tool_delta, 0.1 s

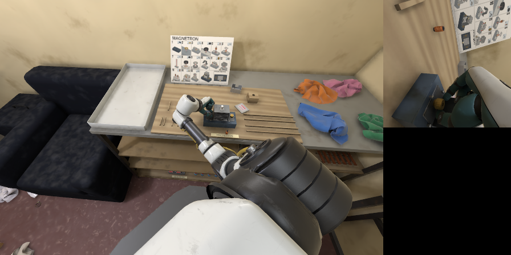R 106 604 552, 66 75 -6, 9 0 100, 10, tips 16 28 124, 15 63 125, 6 44 74, -10 40 66, -21 39 59. Base. Head -41 53. Camera 677, 0 80 60, 100 0 0

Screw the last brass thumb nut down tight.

R514507488500500500501t499500500i500501500m500500500r500500500l500500500 B500500500 E500500
